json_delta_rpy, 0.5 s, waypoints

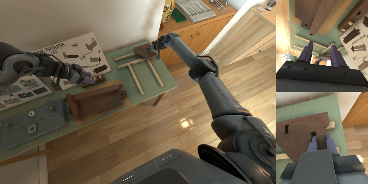R 773 -388 56, 60 5 -80, 2 -100 -4, 28. L 565 127 235, 9 -44 -89, 96 28 -5, 50. Base. Camera 211 -22 703, 33 -14 -93, -39 -92 0

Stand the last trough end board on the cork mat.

{"right": {"position": {"x": -50.9, "y": 100.2, "z": 23.3}, "rotation": {"roll": 17.2, "pitch": 1.3, "yaw": 7.6}, "grip": 0.00}, "left": {"position": {"x": 39.6, "y": -54.6, "z": -15.9}, "rotation": {"roll": 2.9, "pitch": -22.1, "yaw": -24.4}}}
